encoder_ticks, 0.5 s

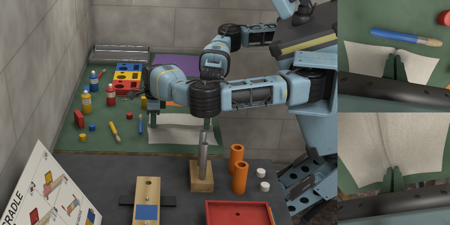R joints 112 -13 -97 80 -94 84 -103, 387 159 18, -1 0 -100, 30 -95 0, 3. L joints 113 35 -96 82 -92 82 -116, 581 217 17, 0 1 -100, 29 -96 -1, 3. Torso joints 404. Base. Camera 136 1561 898, 24 -83 -50, -96 -29 3
3321,1898,944,2962,983,2998,873,3,3335,2445,954,2978,1001,2977,730,3,404,0,0,2048

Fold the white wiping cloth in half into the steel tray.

3351,1897,971,2970,1007,3028,877,0,3361,2451,968,2989,1018,3008,738,6,404,0,0,2048
